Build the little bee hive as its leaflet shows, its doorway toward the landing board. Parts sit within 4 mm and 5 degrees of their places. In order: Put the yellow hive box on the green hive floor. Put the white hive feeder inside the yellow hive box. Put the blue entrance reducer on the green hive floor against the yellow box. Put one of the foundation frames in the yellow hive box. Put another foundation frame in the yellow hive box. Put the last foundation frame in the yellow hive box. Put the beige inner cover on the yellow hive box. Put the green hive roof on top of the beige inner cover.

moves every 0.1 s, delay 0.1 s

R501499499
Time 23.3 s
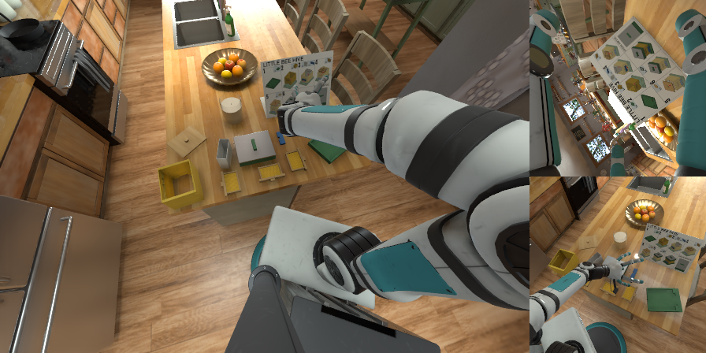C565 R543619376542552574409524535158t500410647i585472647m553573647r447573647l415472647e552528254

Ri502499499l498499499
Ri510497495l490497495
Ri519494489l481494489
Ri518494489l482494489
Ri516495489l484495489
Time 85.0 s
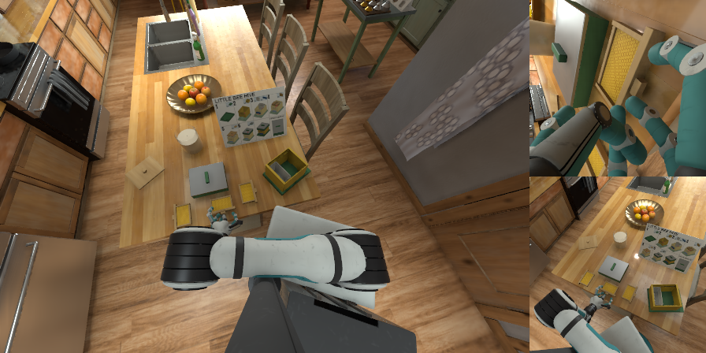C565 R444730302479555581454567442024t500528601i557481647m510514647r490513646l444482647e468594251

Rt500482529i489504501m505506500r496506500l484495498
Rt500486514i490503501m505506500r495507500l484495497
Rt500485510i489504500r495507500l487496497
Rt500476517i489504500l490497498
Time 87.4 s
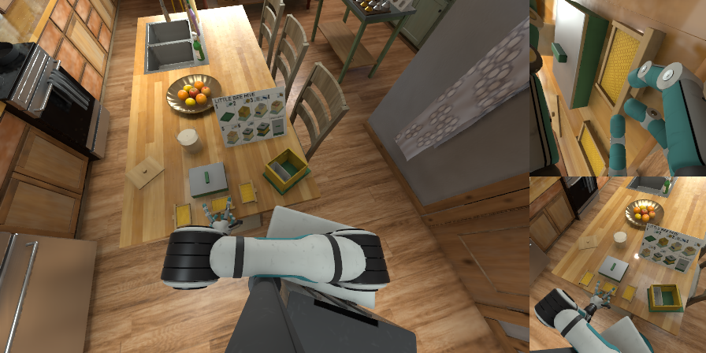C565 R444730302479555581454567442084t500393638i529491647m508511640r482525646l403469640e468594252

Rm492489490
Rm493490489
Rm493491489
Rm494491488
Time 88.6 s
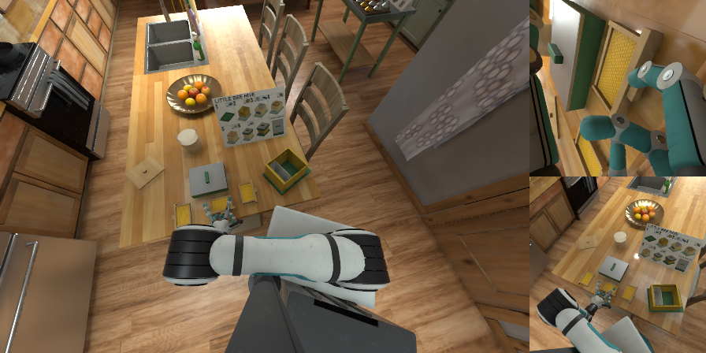C565 R444733304479555581454567442090t500393638i529491647m488483601r482525646l403469640e468597253

R501511506m500500494
R501508504
R500505502
hold
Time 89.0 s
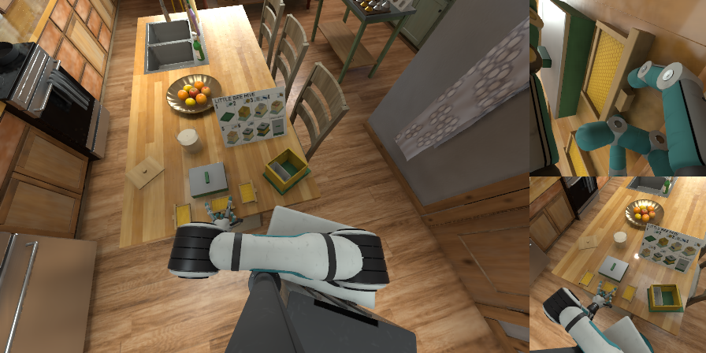C565 R444738306480555581455568442090t500393638i529491647m488483594r482525646l403469640e467602255

hold
hold
Ri493502501r504494501
hold
Ri493502501r504494501
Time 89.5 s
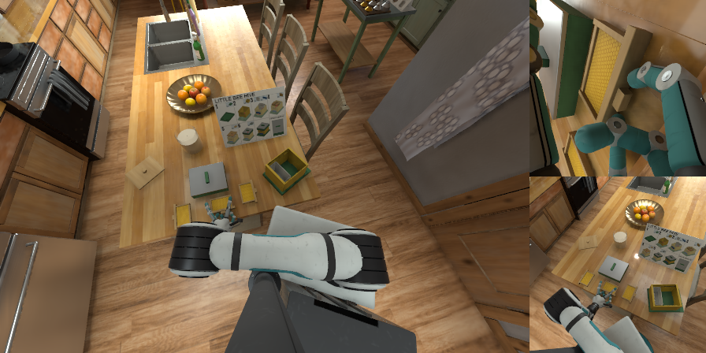C565 R444739306480555581455568442088t500393638i527491648m487483593r483523647l403469640e467603255

Ri493502500r504494500
Ri492503499r504494500
Ri491503498r505493499
hold
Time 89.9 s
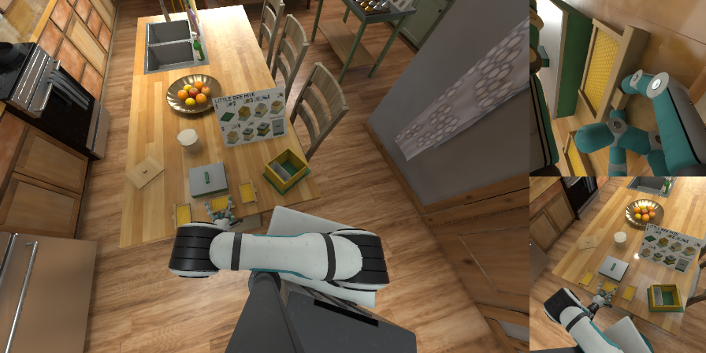C565 R444739306480555581455568442083t500393638i519494648m487483593r488516648l403469640e467603255

Ri491503497r506492498
Ri490504497r508493497
Ri490505496r509492496
Ri488507494r512491493
Ri486509492r514490492
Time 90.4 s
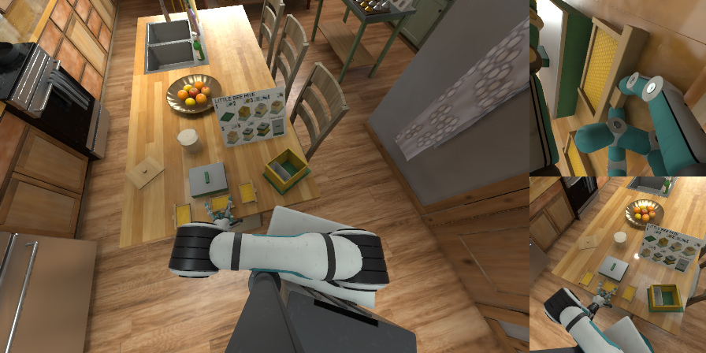C565 R444739306480555581455568442081t500393638i517493649m487483593r488514649l403469640e467603255

Rr514491492
R501495501
R502489501
R502478501500502501500
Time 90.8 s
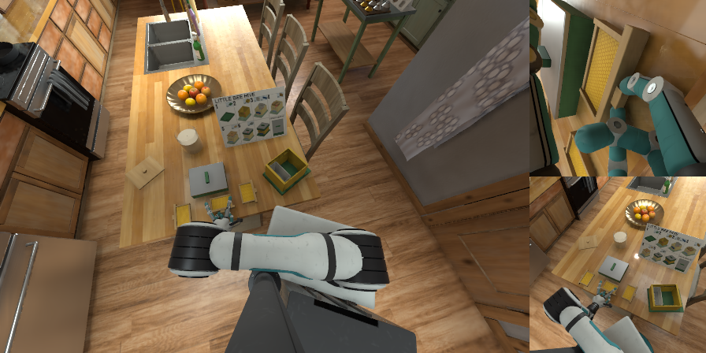C565 R444738306480555581455568442081t500393638i517494649m487483593r490515649l403469640e467602255

R503466502499506500500
R507457505495512499500
R511454509490517499500
R515458513485517499500
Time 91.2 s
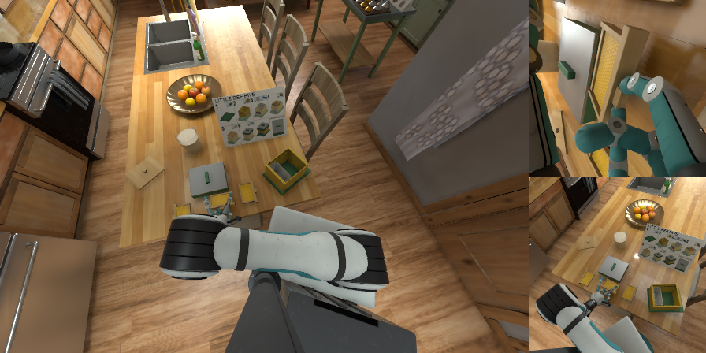C565 R446722308490560580448565445081t500393638i517494649m487483593r490515649l403469640e471588256

R518464516480515499500
R520470518476512500500
R521476518475510501500
R520482517476507502500
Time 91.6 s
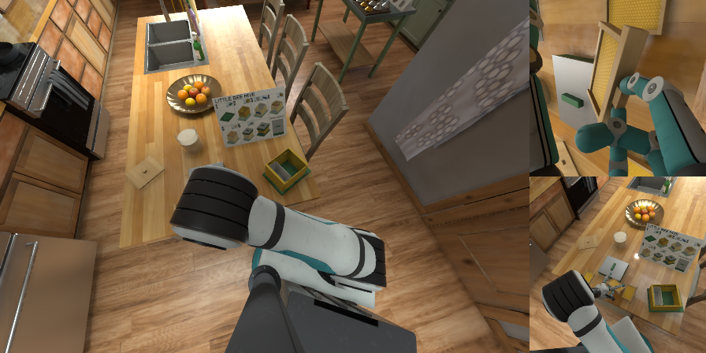C565 R454708314505582557436547439081t500393638i517494649m487483593r490515649l403469640e484564267

R517487515478505503500
R514490512481504503500
R513493510484503503500
R512495509485502503500
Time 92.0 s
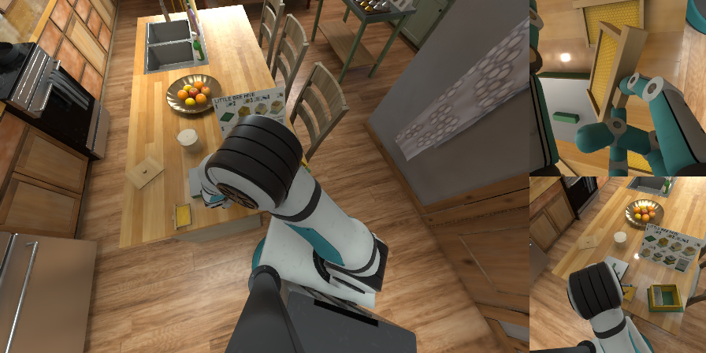C565 R460703319505596529430524433082t500393638i517494649m487483593r490515649l403469640e498553278

R511495508485501502500
R511495508485501502500
R511496509484501503500
R513497510481501504500
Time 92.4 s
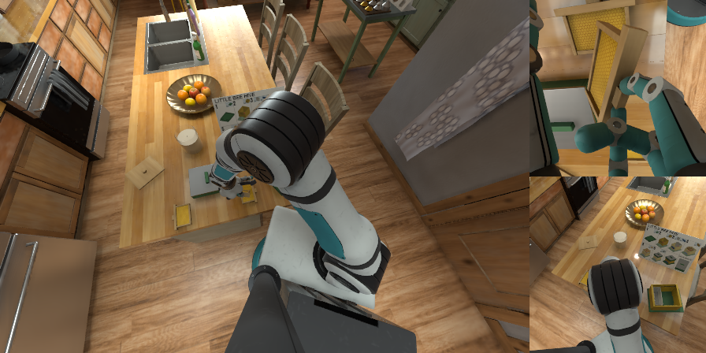C565 R465702322501600506427505432081t500393638i517494649m487483593r490515649l403469640e505551286

R514497511478501505500
R515497512477501505500
R517497513477500505500
R518497513480500505500
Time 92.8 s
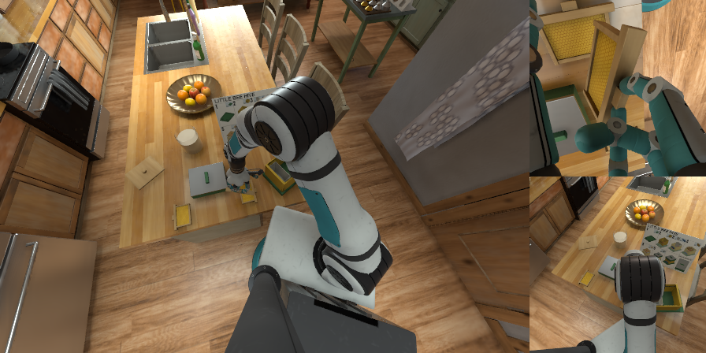C565 R471701327495596473427478436081t500393638i517494649m487483593r490515649l403469640e511555298

R518498513485500504500
R516499510491500502500
R512499506496500501500
R507499503498500500500
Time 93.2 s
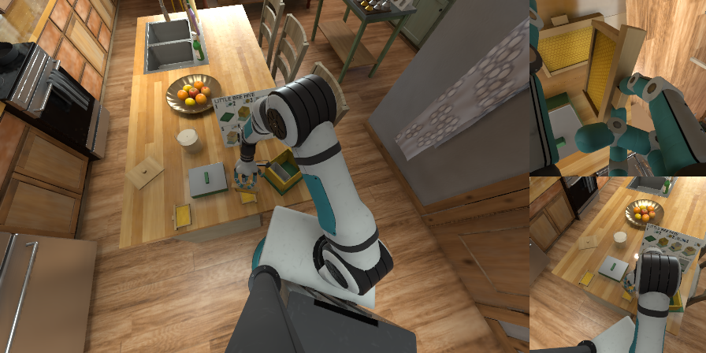C565 R477700331490589455428462442081t500393638i517494649m487483593r490515649l403469640e516561308

hold
hold
hold
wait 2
R501499497
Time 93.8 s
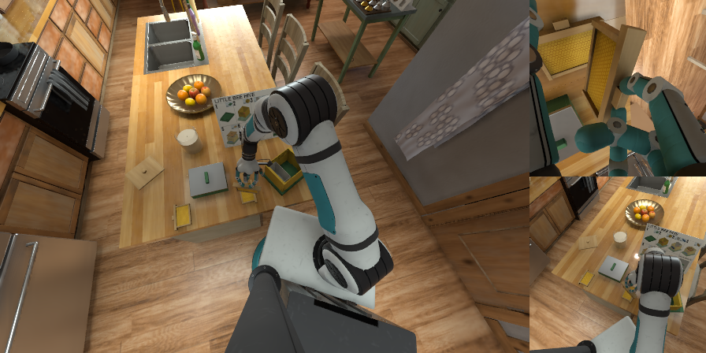C565 R479700332490588454428461442081t500393638i517494649m487483593r490515649l403469640e517562310

hold
hold
R500497498
R501492499
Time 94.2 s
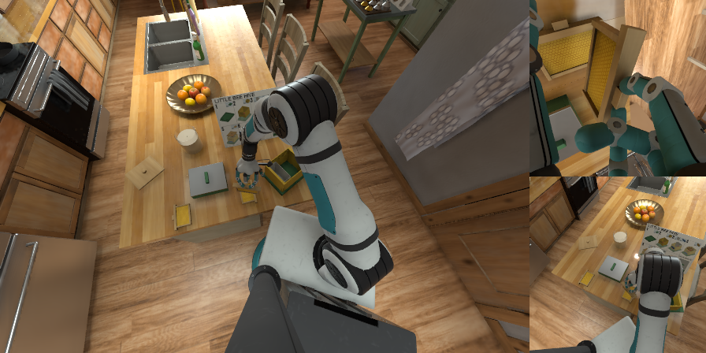C565 R479700332490588454428461442081t500393638i517494649m487483593r490515649l403469640e517562310

R503485500
R509473504500503500500
R516464509500506500500
R529465517500510500500
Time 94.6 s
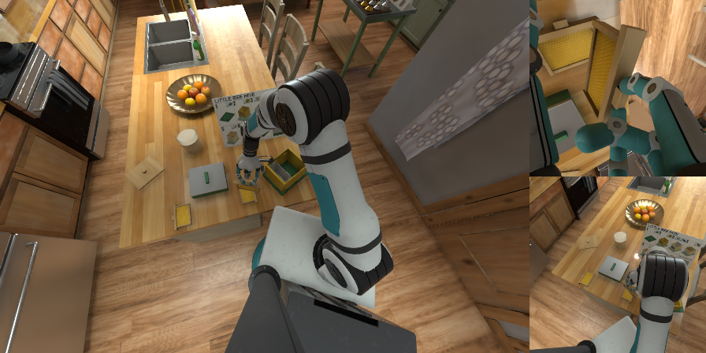C565 R481691334489588454426462445081t500393638i517494649m487483593r490515649l403469640e520558307

R539471524499514500500
R547481529499516499500
R550490532499517499500
R551495533499517500500
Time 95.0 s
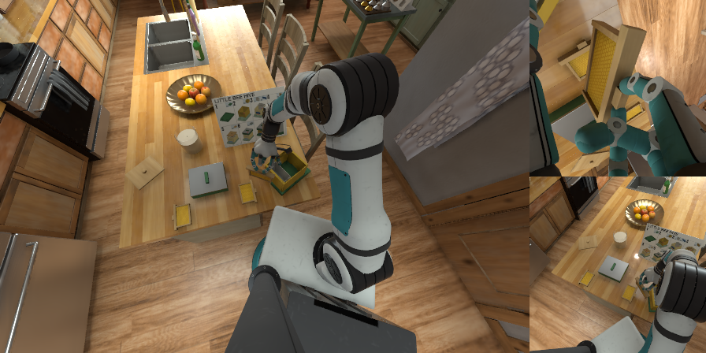C565 R498681346479588457416462462081t500393638i517494649m487483593r490515649l403469640e533551306

R552498533499517499500
R552499532499517499500
R552499531499517500500
R549499530499515500500
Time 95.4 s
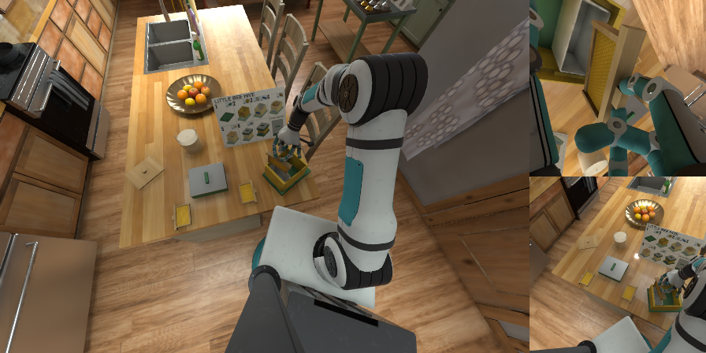C565 R521680361468587462409461487081t500393638i517494649m487483593r490515649l403469640e546553312

R544500528500512499500
R536501523500508499500
R528504517500505500500
R517514509
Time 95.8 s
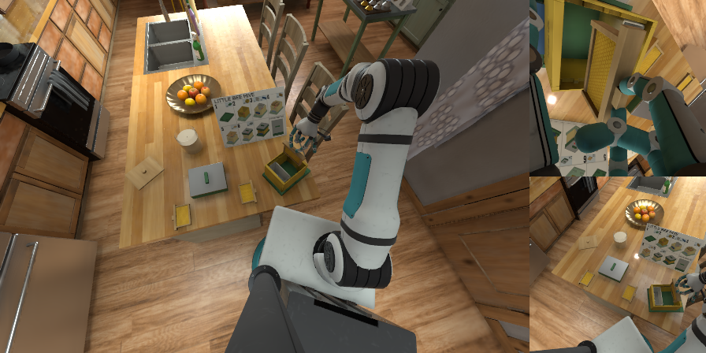C565 R538681373462587467408461503081t500393638i517494649m487483593r490515649l403469640e557558317

R508524503
R503532500
R501535499
R501530499
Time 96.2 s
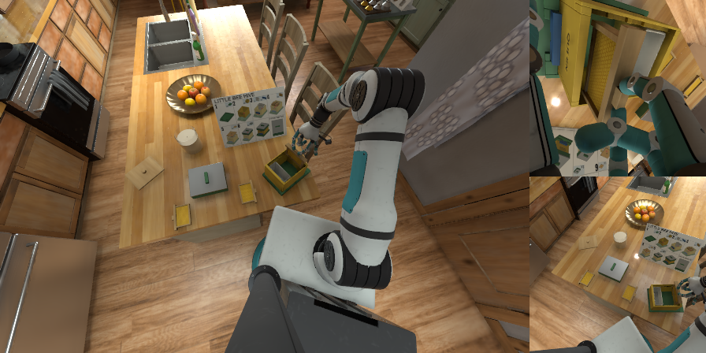C565 R542693375462587467408461504081t500393638i517494649m487483593r490515649l403469640e559565322

R501521499
R501512498
R501506498
R500502498
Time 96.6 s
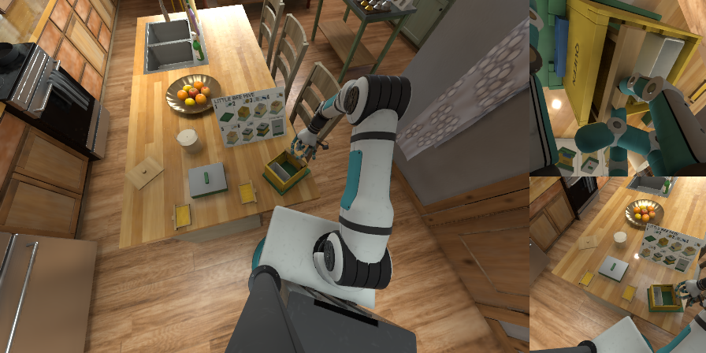C565 R542701375462587467408461504081t500393638i517494649m487483593r490515649l403469640e560572326

R500500499
hold
hold
hold
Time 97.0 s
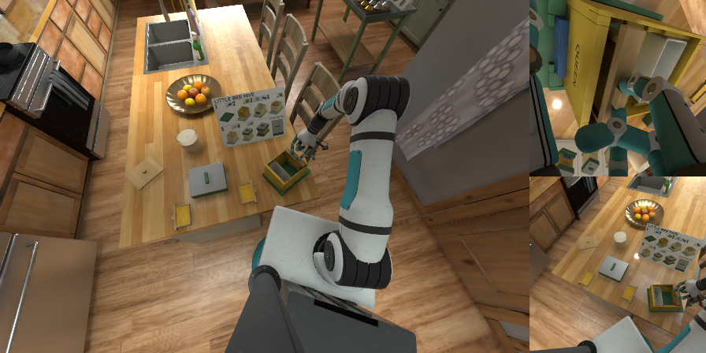C565 R542702375462587468408461504081t500393638i517494649m487483593r490515649l403469640e560572327

R501499498503500500500
R501501497504501499500
R501502497504501499500
R501503498503500498500
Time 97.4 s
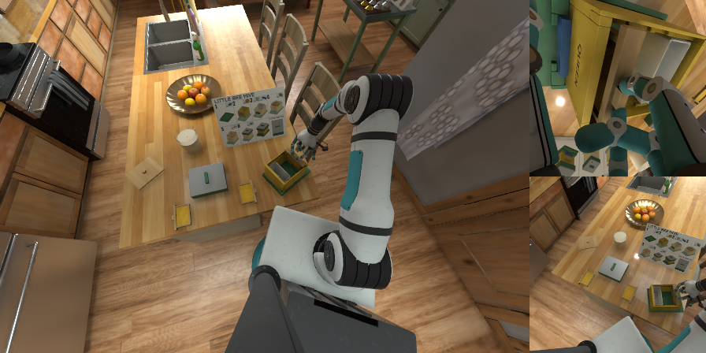C565 R542703375463588471408462503081t500393638i517494649m487483593r490515649l403469640e560571326

R501502498503500497500
R501501497502500497500
R501503498500500497500
R500507499499500497500
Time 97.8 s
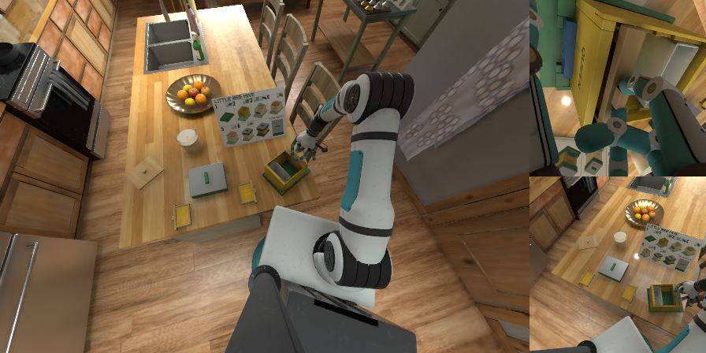C565 R542704375466591474406466502081t500393638i517494649m487483593r490515649l403469640e559569325

R500508500499500498500
R500507500
R500505498
R500502497
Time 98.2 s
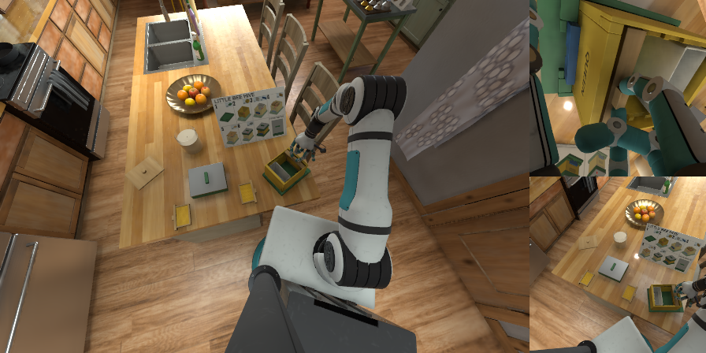C565 R542708375469591473405468502081t500393638i517494649m487483593r490515649l403469640e558572327

R499501497
R499501497
R501502499499500502500
R502502500497500504500
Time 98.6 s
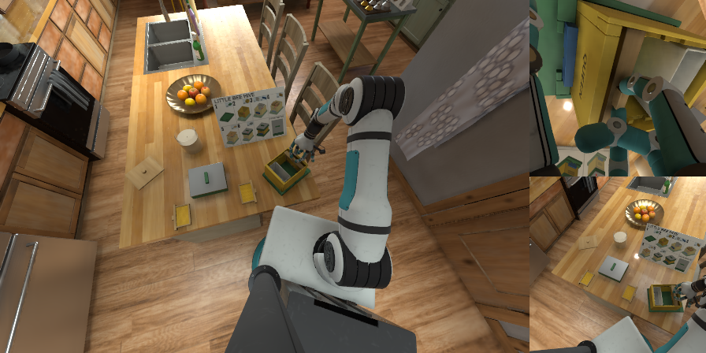C565 R541709375468591473405468502081t500393638i517494649m487483593r490515649l403469640e558572327

R503502500496500504500
R503502501496500504500
R502501500498500503500
hold
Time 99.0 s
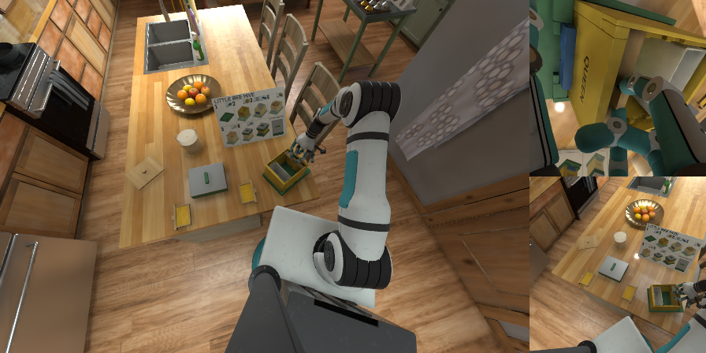C565 R542710375463587468408462504081t500393638i517494649m487483593r490515649l403469640e560577329

R501499498500500501500
hold
R501499499500500500500
hold
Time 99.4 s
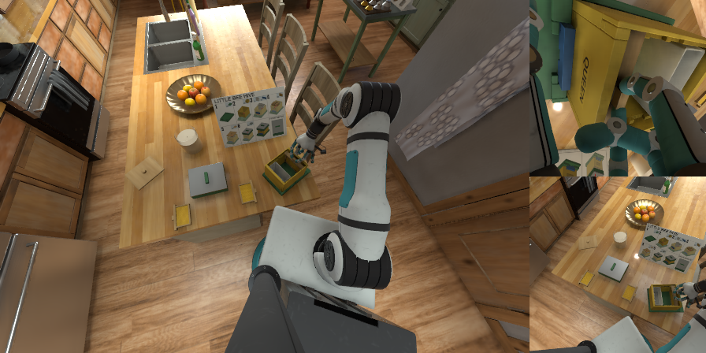C565 R542710375462587468408461504081t500393638i517494649m487483593r490515649l403469640e560578330

Ri508497500r495507500
Ri507498500r496506500
Rr496506500
Ri508497500r495507500
Ri506498499r496504499
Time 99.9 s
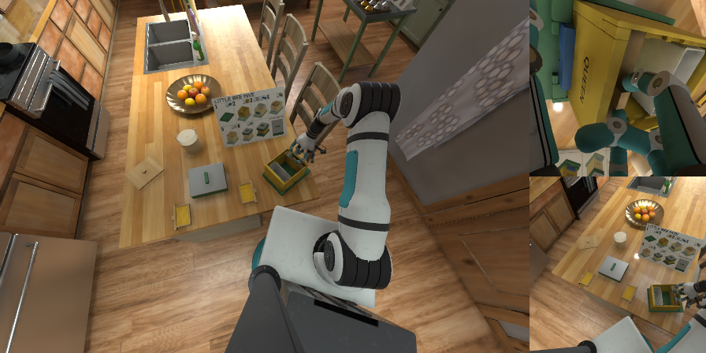C565 R542710375462587468408461504085t500393638i523492649m487483593r487520649l403469640e560578330

Ri505499499
Ri502500499r498501499
Ri501500499
Rr499501499
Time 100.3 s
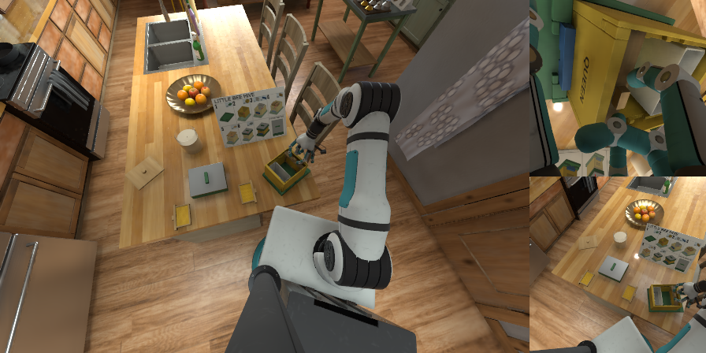C565 R542710375462587468408461504089t500393638i528490647m487483593r483524647l403469640e560578330

Ri501500499
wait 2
R501495499
R501490499
R501483499
R501476499
